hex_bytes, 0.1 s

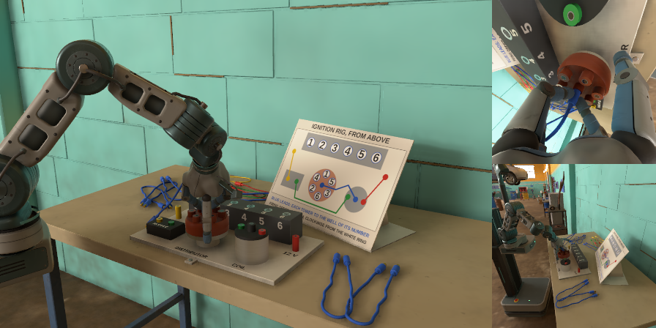R -109 422 1140, -7 81 58, -100 -3 -9, 8, tips 0 -13 156, 98 0 156, 0 15 157, -98 0 156. Base. Camera 529, -1 27 96, 100 2 0

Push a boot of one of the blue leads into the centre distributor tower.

7D67FD7CA800800800FFF800800800800800800800800800800800800800800800
